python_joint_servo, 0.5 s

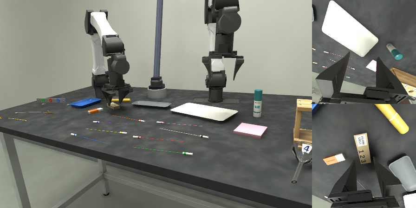R joints 47 10 116 57 90 -6, 232 -123 30, -2 -3 -100, -80 60 0, 50. L joints -12 -7 106 80 87 -10, 256 339 143, 3 -5 -100, -2 100 -5, 75. Camera 1081 385 280, -90 -33 -27, -33 94 -7
right.servo_j([0.822, 0.171, 2.017, 0.990, 1.577, -0.110])
right.gripper.move(0.050)
left.servo_j([-0.202, -0.130, 1.856, 1.391, 1.518, -0.179])
left.gripper.move(0.075)

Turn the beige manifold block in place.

right.servo_j([0.823, 0.191, 2.048, 0.927, 1.577, -0.116])
